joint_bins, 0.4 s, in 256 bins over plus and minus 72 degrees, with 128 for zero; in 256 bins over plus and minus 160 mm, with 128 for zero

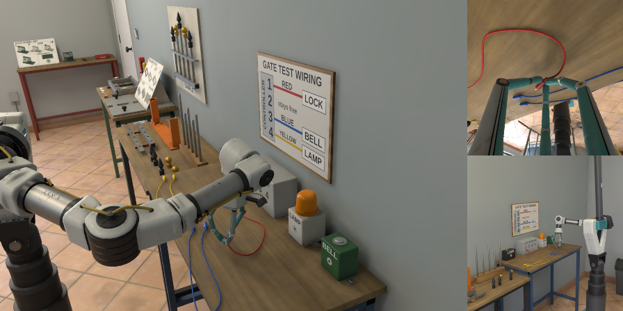R joints 77 48 -68 75 -88 96 -3, 589 -229 40, -14 24 -96, -87 -48 0, 5, tips 0 -13 198, 4 5 197, -6 5 198. Torso joints 290. Base. Camera 390 -1188 720, 23 89 -39, 96 -27 -7

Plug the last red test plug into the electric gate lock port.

129 133 130 153 119 117 159 38 128 133 125 122 124 123 134 124 124 128 128 128 128
